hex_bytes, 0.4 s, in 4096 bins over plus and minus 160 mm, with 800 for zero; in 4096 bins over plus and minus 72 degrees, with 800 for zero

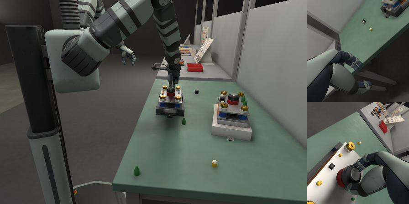R 93 295 929, -1 100 0, 23 0 97, 37, tips 12 16 104, 20 66 105, 5 64 105, -9 35 48. L -163 232 1282, 1 100 0, -100 1 -3, 37, tips 12 -15 105, 20 -64 105, 5 -64 105, -8 -34 55. Base. Camera 1248, 0 37 93, 100 -1 0

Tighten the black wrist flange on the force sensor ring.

8137FE80A8007FECFABA68047CF80E80181D80180081F80280080C7F77FA80380280080080089C800800800800800800800800800800800800800800800
